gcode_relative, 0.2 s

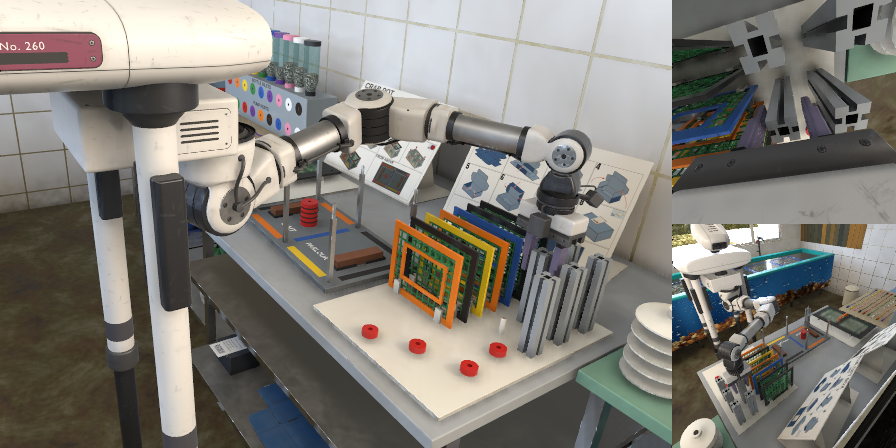R 768 -246 922, 0 0 -100, 1 -100 0, 47. Base. Camera -85 -803 1405, 53 75 -41, 83 -55 6

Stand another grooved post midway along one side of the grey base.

G91 G1 X0.0 Y0.1 Z-0.4 A0.0 B0.0 C0.0 S6.8
